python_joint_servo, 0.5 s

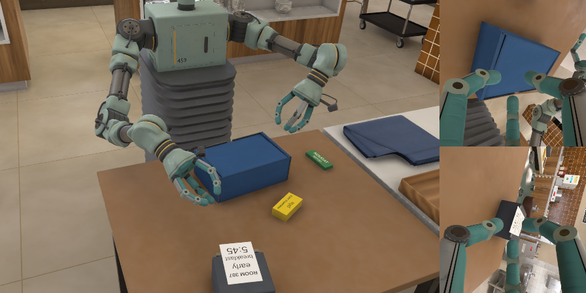R joints 53 23 -25 77 66 -62 33, 772 -183 121, 81 43 -40, 53 -22 82, 30, tips 0 -23 147, 20 11 147, -20 11 146. L joints 78 36 -53 83 -117 105 -19, 593 133 170, 12 -59 -80, 83 -38 41, 37, tips 0 26 146, 23 -13 147, -23 -13 146. Torso joints 264. Base. Camera 1517 -486 815, -76 33 -56, 37 93 4
right.servo_j([0.927, 0.404, -0.433, 1.337, 1.151, -1.083, 0.576])
right.gripper.move(0.030)
right.move_thumb(0.000, -0.023, 0.147)
right.move_index(0.020, 0.011, 0.147)
right.move_middle(-0.020, 0.011, 0.146)
left.servo_j([1.359, 0.624, -0.932, 1.445, -2.035, 1.832, -0.336])
left.gripper.move(0.037)
left.move_thumb(0.000, 0.026, 0.146)
left.move_index(0.023, -0.013, 0.147)
left.move_middle(-0.023, -0.013, 0.146)
torso.move(0.264)
base.move(0.000, 0.000, 0.000)

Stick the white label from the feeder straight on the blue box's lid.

right.servo_j([0.928, 0.405, -0.432, 1.329, 1.156, -1.078, 0.567])
right.move_index(0.020, 0.011, 0.146)
right.move_middle(-0.020, 0.012, 0.146)
left.servo_j([1.361, 0.618, -0.935, 1.439, -2.037, 1.832, -0.336])
left.move_index(0.023, -0.013, 0.146)
base.move(0.027, -0.065, 0.100)
